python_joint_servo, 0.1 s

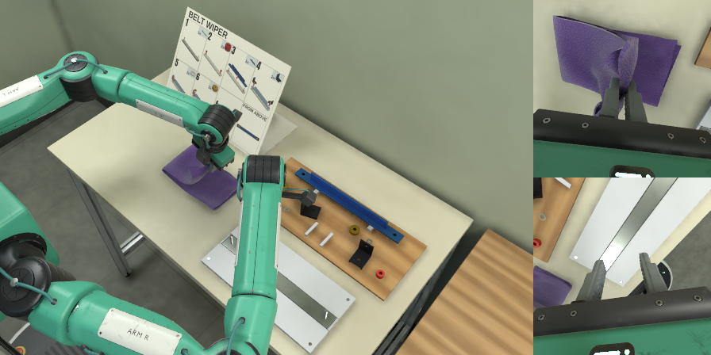R joints 106 74 -95 112 -83 98 -97, 502 -421 166, 0 -1 -100, -70 -71 0, 46. L joints 94 -10 -96 64 -89 100 -109, 592 -136 88, 2 26 -97, -3 -97 -26, 9. Torso joints 589. Base. Camera 63 -837 1131, 45 42 -79, 67 -74 -1
right.servo_j([1.850, 1.284, -1.665, 1.946, -1.442, 1.706, -1.696])
right.gripper.move(0.046)
left.servo_j([1.639, -0.174, -1.670, 1.115, -1.557, 1.744, -1.894])
left.gripper.move(0.009)
torso.move(0.589)
base.move(0.000, 0.000, 0.000)

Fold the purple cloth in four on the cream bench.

left.servo_j([1.609, -0.207, -1.692, 1.076, -1.574, 1.720, -1.898])
left.gripper.move(0.005)
